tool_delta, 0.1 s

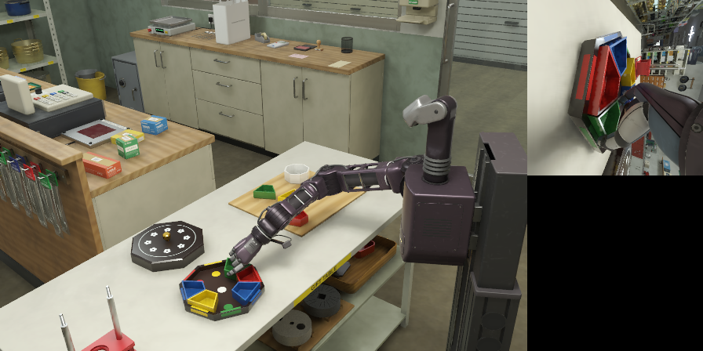R -135 974 1300, -56 76 33, -47 4 -88, 39, tips 12 4 105, 12 75 105, 5 37 53, -8 36 47, -18 35 43. Base. Camera 1013, -2 46 89, 100 5 0

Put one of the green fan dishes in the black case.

R493499492500500500509t500492500i500508500m500499504r500500503l500498502 B500500500
